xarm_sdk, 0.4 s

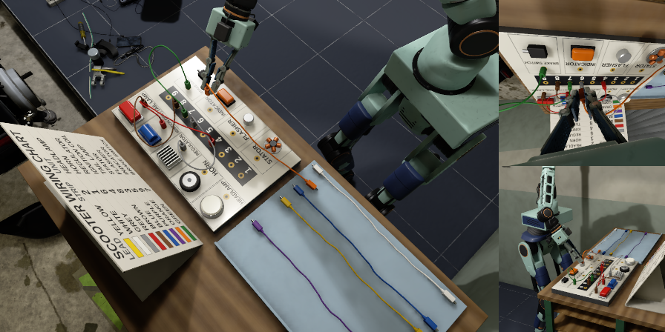R 512 -296 129, 56 24 -79, -49 87 -8, 13. Base. Camera 729 269 945, -21 -35 -91, -87 50 1
arm.set_servo_cartesian([512.0, -295.9, 128.9, -174.5, 37.3, -147.5])
arm.set_gripper_position(80)
base.move(0.0, 0.0, 0.0)

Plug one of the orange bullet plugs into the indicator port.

arm.set_servo_cartesian([516.8, -295.8, 82.0, -178.8, 39.5, -152.1])
arm.set_gripper_position(0)
